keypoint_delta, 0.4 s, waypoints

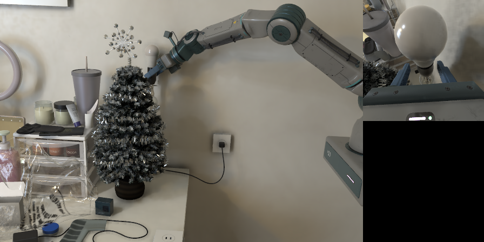R -105 258 1451, -73 62 30, 39 1 92, 62. Camera 668, 1 29 96, 100 -4 0

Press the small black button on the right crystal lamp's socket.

R500506501500501498498501499
